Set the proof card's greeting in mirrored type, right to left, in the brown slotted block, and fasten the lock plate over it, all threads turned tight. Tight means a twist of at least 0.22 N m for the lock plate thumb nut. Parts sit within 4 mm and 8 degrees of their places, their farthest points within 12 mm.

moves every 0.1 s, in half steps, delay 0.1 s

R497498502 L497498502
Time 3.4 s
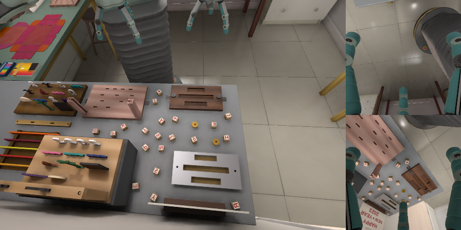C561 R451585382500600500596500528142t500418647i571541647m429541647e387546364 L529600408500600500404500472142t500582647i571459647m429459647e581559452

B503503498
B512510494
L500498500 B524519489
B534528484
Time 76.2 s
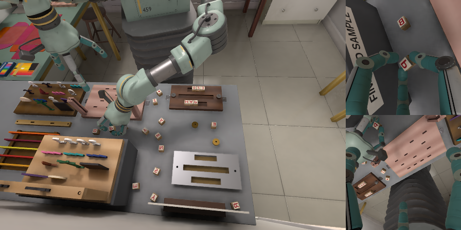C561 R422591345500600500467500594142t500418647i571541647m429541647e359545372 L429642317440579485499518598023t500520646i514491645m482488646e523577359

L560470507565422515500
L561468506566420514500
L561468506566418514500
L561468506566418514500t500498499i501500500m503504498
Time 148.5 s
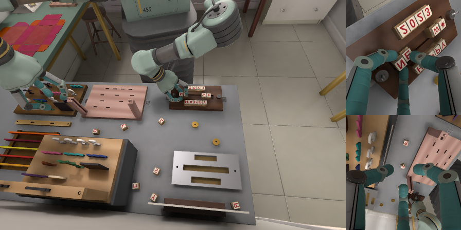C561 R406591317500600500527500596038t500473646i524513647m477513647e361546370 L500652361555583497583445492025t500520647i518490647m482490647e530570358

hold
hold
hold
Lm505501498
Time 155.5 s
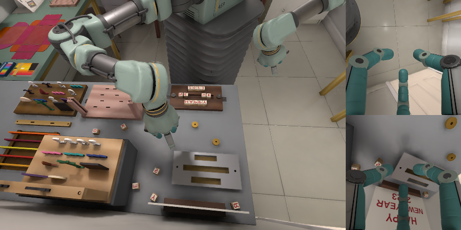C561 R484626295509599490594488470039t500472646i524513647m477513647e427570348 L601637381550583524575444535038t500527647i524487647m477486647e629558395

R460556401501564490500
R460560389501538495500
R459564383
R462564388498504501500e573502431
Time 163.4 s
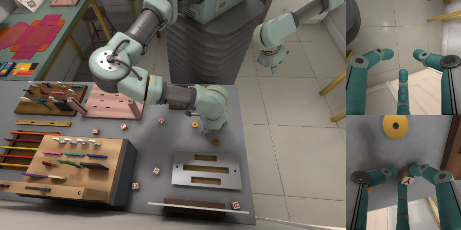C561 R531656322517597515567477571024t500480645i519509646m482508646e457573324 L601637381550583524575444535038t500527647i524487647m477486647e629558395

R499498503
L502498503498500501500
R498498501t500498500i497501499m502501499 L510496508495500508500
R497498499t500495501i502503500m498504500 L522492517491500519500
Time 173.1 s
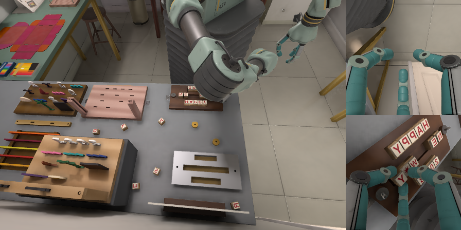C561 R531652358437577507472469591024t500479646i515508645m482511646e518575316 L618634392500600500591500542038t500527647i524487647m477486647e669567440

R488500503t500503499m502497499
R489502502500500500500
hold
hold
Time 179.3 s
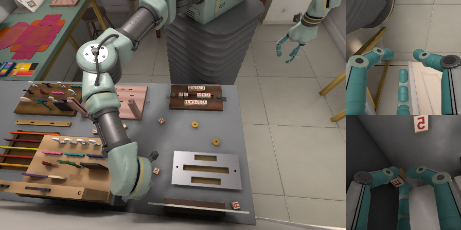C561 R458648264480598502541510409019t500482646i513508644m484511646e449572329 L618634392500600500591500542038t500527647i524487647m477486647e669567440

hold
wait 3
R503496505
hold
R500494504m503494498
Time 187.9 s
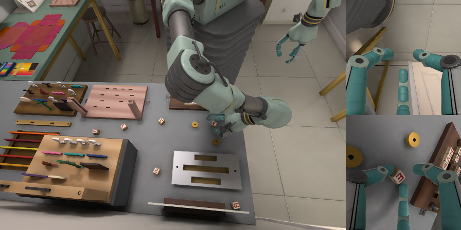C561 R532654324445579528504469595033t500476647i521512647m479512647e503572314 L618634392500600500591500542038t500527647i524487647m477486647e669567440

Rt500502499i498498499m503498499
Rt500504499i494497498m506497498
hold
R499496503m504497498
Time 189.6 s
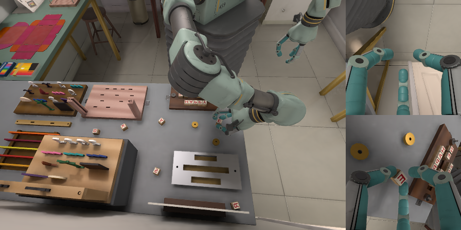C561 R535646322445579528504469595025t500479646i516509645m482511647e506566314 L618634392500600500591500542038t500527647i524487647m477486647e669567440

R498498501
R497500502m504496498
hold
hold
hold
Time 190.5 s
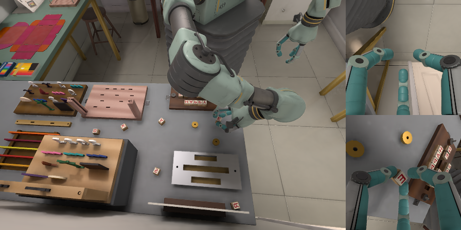C561 R535644326444579527500468595023t500479646i514508645m483511646e505566314 L618634392500600500591500542038t500527647i524487647m477486647e669567440

R501492616514468496500
R500494623516466495500t500503499
R501496616516468495500i501500500m502496498
R501498599514472496500i501500501
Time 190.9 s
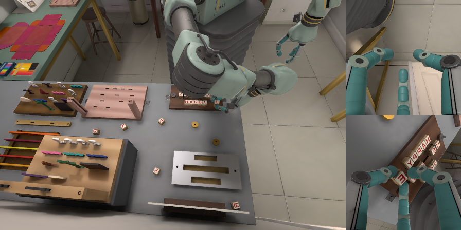C561 R536643345442578522481461590023t500479646i514508645m482511647e508568314 L618634392500600500591500542038t500527647i524487647m477486647e669567440

R499504570511480498500t500502499m501496499
R499508542507488500500m502496499
R500506519
R500502507502498499500
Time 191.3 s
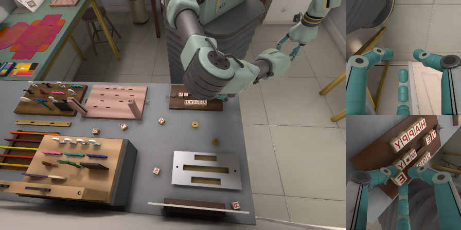C561 R536645357440577519470456585024t500479646i515509646m482510647e515572315 L618634392500600500591500542038t500527647i524487647m477486647e669567440

hold
hold
R498498501
hold
R497504499504500502500
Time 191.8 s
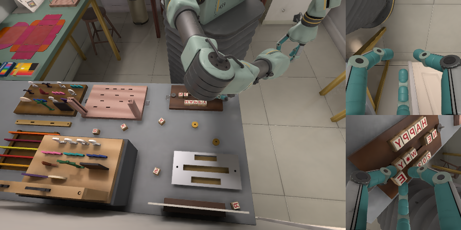C561 R536645357440578519470456584024t500479646i515509646m482510647e514572315 L618634392500600500591500542038t500527647i524487647m477486647e669567440

R495508499506498503500
R496512500506498503500
R498514501
R498516501
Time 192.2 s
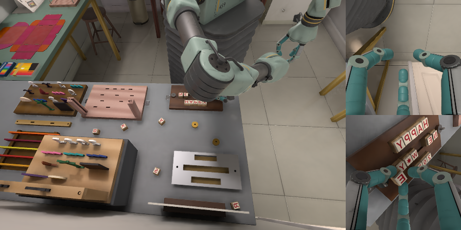C561 R536647357439576522470452582024t500479646i515509646m482510647e515574315 L618634392500600500591500542038t500527647i524487647m477486647e669567440

R498516501
R492510502
R488504503
R483500503
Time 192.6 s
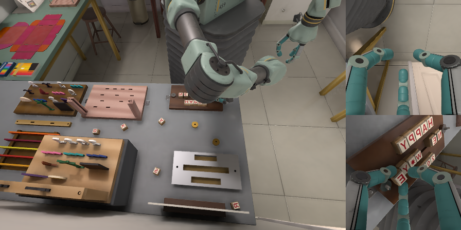C561 R535650357439576522470452582024t500479646i515509646m482510647e514576315 L618634392500600500591500542038t500527647i524487647m477486647e669567440

R483500503
hold
R494500501
R498502501
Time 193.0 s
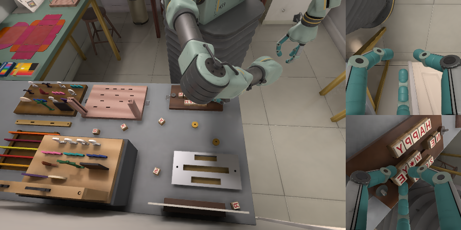C561 R533650357439576521470452582024t500479646i515509646m482510647e512576315 L618634392500600500591500542038t500527647i524487647m477486647e669567440

R498504501
R499502498
R498500497
R498500501491500501500
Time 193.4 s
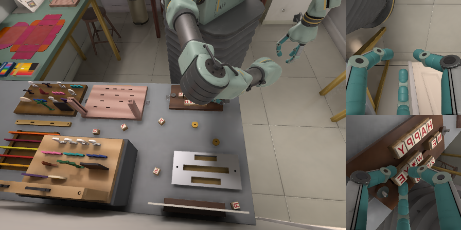C561 R532651357439576521470452582024t500479646i515509646m482510647e512576315 L618634392500600500591500542038t500527647i524487647m477486647e669567440

R497502506482500501500
R494502510475500501500
R493500511475500501500
R489498509
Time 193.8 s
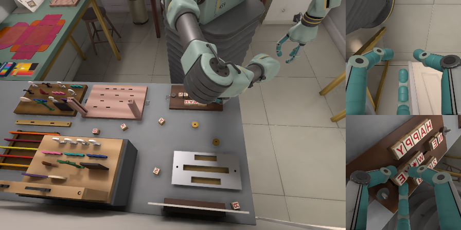C561 R532652357438578513470462587024t500479646i515509646m482511647e514576315 L618634392500600500591500542038t500527647i524487647m477486647e669567440

R485498506m503497498
R486500504498500501500
R488502503
Rt500503499i499500499m504497498
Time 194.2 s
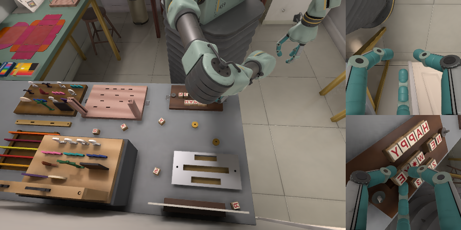C561 R530652358438578509470466589024t500479646i515509646m482511646e515577315 L618634392500600500591500542038t500527647i524487647m477486647e669567440

hold
Rm503497499
hold
hold
R497498502t500502499m502498499
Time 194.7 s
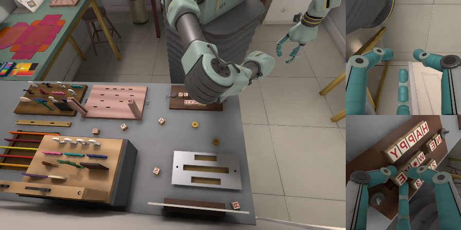C561 R529652358438578509470466589023t500479646i514508645m482511646e515577315 L618634392500600500591500542038t500527647i524487647m477486647e669567440

Rt500499500m500500499
R497496502t500498500i501501500m499501500
R497492502t500497500i503502500m498501500
R497484502t500496500i504502500m497502500
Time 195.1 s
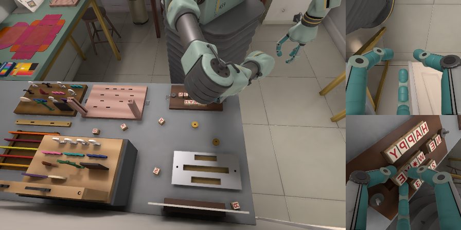C561 R529652358438578509470466589025t500478646i514509645m481512646e515577315 L618634392500600500591500542038t500527647i524487647m477486647e669567440

R497476502t500496500i504502500m496502500
R492468498i505503501
R482466492500504500500i505503501
R453472475500516500500i504502501
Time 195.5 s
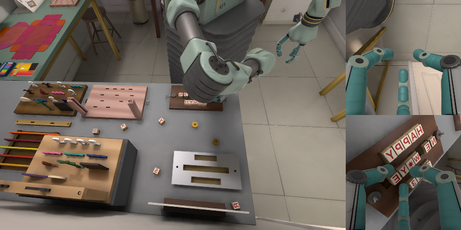C561 R528648358438578509470466589035t500473646i519512645m478514646e512573314 L618634392500600500591500542038t500527647i524487647m477486647e669567440

R422482455500528500500i503501501m499500500
R395490441501536502500i502501501
R388494436502540503500
R385498435501540506500
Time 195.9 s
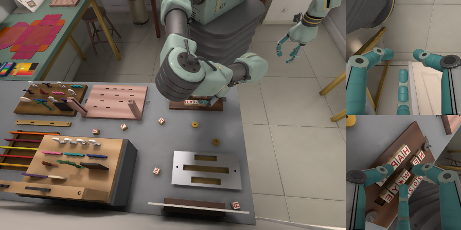C561 R513645350440577520487465593038t500473646i523513646m477514646e486569314 L618634392500600500591500542038t500527647i524487647m477486647e669567440

R388498436501540509500
R389500438501540509500e376500538
R392500438502538511500e392510541
R398504444503534512500e419512536
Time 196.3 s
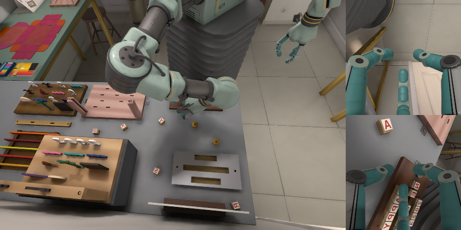C561 R492645338445574537514464592038t500473646i523513646m477514646e460568322 L618634392500600500591500542038t500527647i524487647m477486647e669567440

R412510452503530512500e448510526
R441516467502522511500e478510513
R469520483500514507500
R491514496
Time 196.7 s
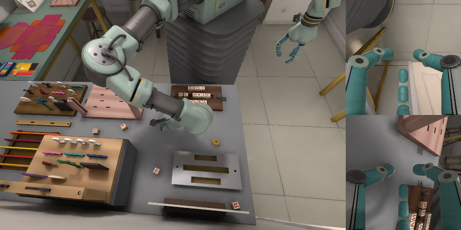C561 R477647330448570549533463587038t500473646i523513646m477514646e453570326 L618634392500600500591500542038t500527647i524487647m477486647e669567440

hold
R501498502
hold
hold
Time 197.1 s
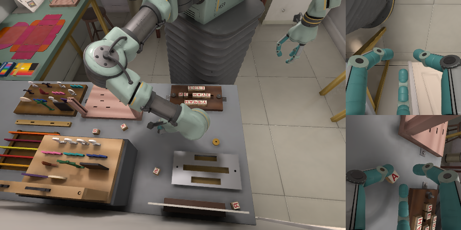C561 R477649330448569549534464587038t500473646i523513646m477514646e453571326 L618634392500600500591500542038t500527647i524487647m477486647e669567440

hold
hold
R502496503
hold
hold
R501496502
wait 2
R499508503
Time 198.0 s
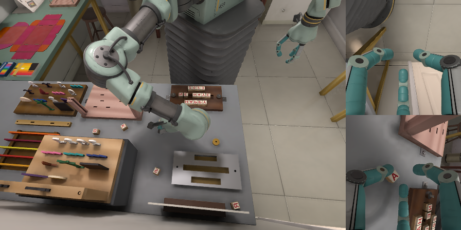C561 R477649330448569549534464587038t500473646i523513646m477514646e453570326 L618634392500600500591500542038t500527647i524487647m477486647e669567440

R498520504
R498528504
R499526503t500503500i497498500m503498500
R501516502t500504500i496498500m504497500
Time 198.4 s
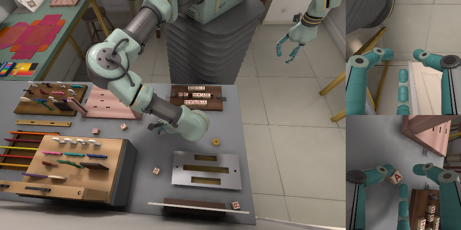C561 R477653330448569549534464587038t500473646i523513646m477514646e455573325 L618634392500600500591500542038t500527647i524487647m477486647e669567440

Rt500504500
Rt500504500i497498500m503498500
R501496502i497498499m504498499
Rt500503499i495497498m505497498
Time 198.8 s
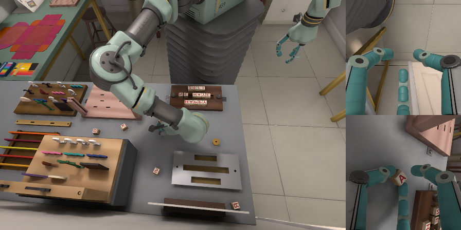C561 R477654330448569549534464587029t500478646i519511646m481511647e455573325 L618634392500600500591500542038t500527647i524487647m477486647e669567440

Rt500503499m505497498
R501492502
R501488502t500503499
R500476504m502496499
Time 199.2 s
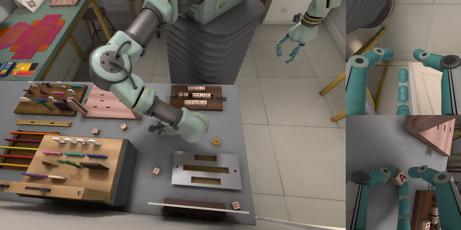C561 R477654329448569549534464587024t500478646i515509645m483511646e455573325 L618634392500600500591500542038t500527647i524487647m477486647e669567440

R500464504t500504499
R499456503
R499458503
R499472503
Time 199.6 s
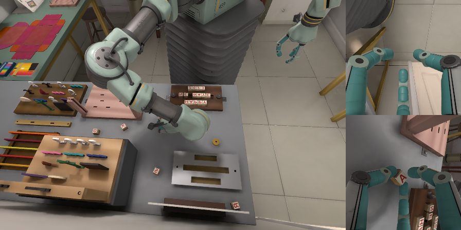C561 R477649329448570549534464587023t500479646i515509644m482511646e453571326 L618634392500600500591500542038t500527647i524487647m477486647e669567440

hold
hold
hold
Ri498499500m505497498
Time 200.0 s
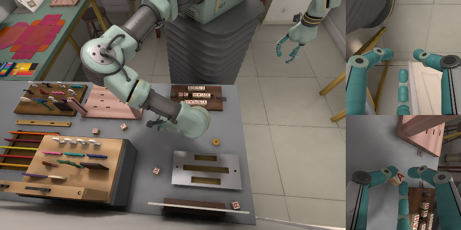C561 R477646329448570549534464587022t500480646i515509644m483510646e452569326 L618634392500600500591500542038t500527647i524487647m477486647e669567440

R506492506500498500500
R519486512500496500500
R546482524503486501500t500502499i500500501m502497499
R579486539503476501500t500501500i502501501m501498500
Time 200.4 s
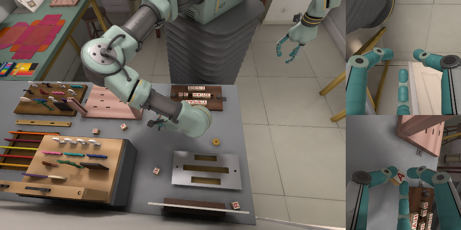C561 R479645330447570548533464587020t500480646i513508644m484511646e455569325 L618634392500600500591500542038t500527647i524487647m477486647e669567440

R606490554505466501500m500498500
R622492561506460503500i502501501m500498500
R625494563509458504500t500501500i502501501m500498500
R625494563510460506500
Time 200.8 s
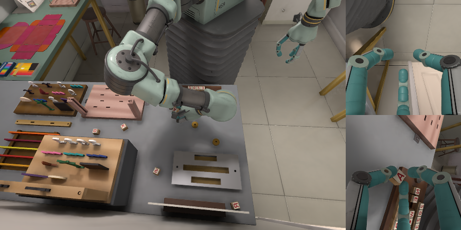C561 R496643338438567539516462591023t500479647i515509645m483510647e470570318 L618634392500600500591500542038t500527647i524487647m477486647e669567440

R624496564513462506500t500500499m500499499
R624496564513462506500i501501500
R617498561514464508500
R607498555512468509500t500501500
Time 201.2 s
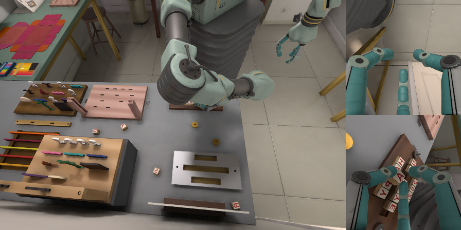C561 R522643350425561524491454588025t500479646i516509646m483510646e511576314 L618634392500600500591500542038t500527647i524487647m477486647e669567440

R584502544511474507500t500503499i498498499m503497499
R555508530508482505500t500504499i497498499
R525510515505490504500t500503499
R509506507
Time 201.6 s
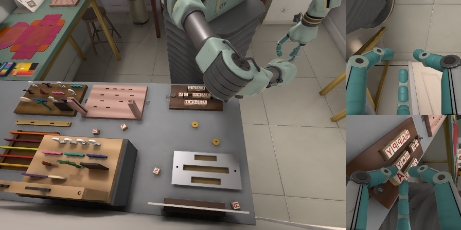C561 R537644357419556516480448583022t500480646i515508645m483510646e530578319 L618634392500600500591500542038t500527647i524487647m477486647e669567440

Rm503497499
Rt500501500i501501500m502498499
Rm501498499
Rt500501500i502501501
